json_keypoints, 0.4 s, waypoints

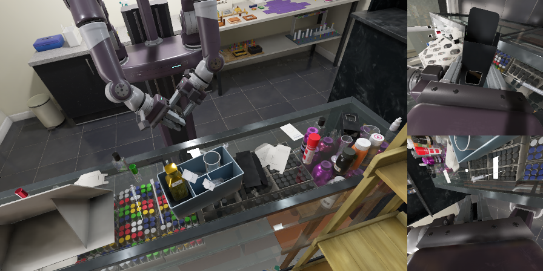R 481 17 174, 7 66 -75, 5 -75 -65, 15. L 409 17 172, 15 -74 -65, 8 67 -74, 55. Base. Camera 1073 14 682, -70 10 -70, 24 96 -11
{"right": {"points": [472.7, -61.4, 263.8, 479.7, 30.7, 185.2, 481.4, 3.9, 162.0]}, "left": {"points": [391.2, 106.4, 250.6, 411.8, 42.5, 144.2, 406.0, -7.8, 200.1]}, "base": [0.0, 0.0, 0.000]}

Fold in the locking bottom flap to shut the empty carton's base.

{"right": {"points": [468.9, -71.5, 254.6, 477.1, 20.9, 176.5, 476.3, -5.7, 153.0]}, "left": {"points": [391.6, 106.4, 250.9, 412.5, 41.2, 146.2, 407.1, -6.3, 198.9]}, "base": [-0.1, 0.1, 0.000]}
